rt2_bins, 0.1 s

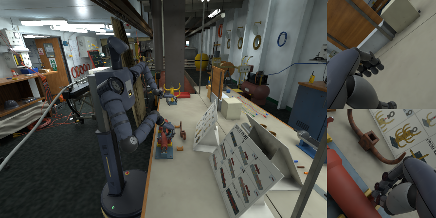R 393 -44 81, 0 0 -100, 90 44 0, 0, tips 13 39 124, 23 43 122, 5 59 125, -13 59 123, -28 52 109. L 409 471 162, 34 24 -91, -89 -22 -39, 63, tips 15 -8 124, 20 -86 125, 4 -86 125, -12 -87 121, -27 -88 110. Base. Camera 469 -1067 708, -10 92 -37, 100 9 -3

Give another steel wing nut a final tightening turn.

0 128 129 128 128 129 126 255 128 128 128 128 128 128 128 128 128 128 128 128 128 128 128 128 128 128 128 128 128 85 128 128 128 128 128 128 128 128 128 128 128 128 128 128 128 128 128 128
